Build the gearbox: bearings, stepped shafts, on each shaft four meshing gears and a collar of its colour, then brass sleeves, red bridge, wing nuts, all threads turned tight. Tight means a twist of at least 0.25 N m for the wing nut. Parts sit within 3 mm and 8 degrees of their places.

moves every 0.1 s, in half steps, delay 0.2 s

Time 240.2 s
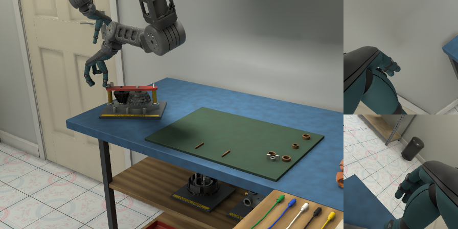C522 R422639678500600500407500537040t521517625i524572625m506573625r490541566e492578596 L420616765500600501430501429096t515512623i521394624m504394625r487393622e361488747

R542500509500506500500t493503499
R543502493502506499500t493499500
R534504479500506500500t493495501
R522504467500506500500t495493501
R510504464500508500500t497490501
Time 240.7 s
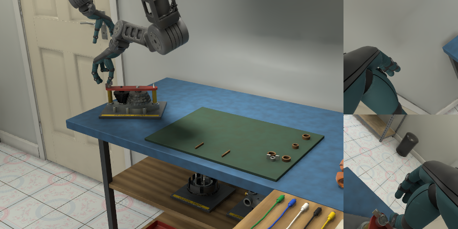C522 R429639680500600500409500543027t516530623i524572625m506573625r490541566e495577596 L420616765500600501430501429096t515512623i521394624m504394625r487393622e361488747

R493504461500508500500t500490501
R478504468498506501500t503491502
R466502481499506498500t505493502
R463502496499506498500t507497501
R460500510500508500500t508501500
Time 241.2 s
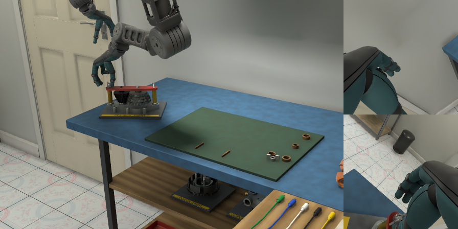C522 R429639673500600500412500548039t509518624i524572625m506573625r490541566e496579588 L420616765500600501430501429096t515512623i521394624m504394625r487393622e361488747

R472500524t508504500
R483500535500506500500t506508500
R499498540500508500500t503510499
R514498538501508502500t501511499
R528500531501506502500t497510499
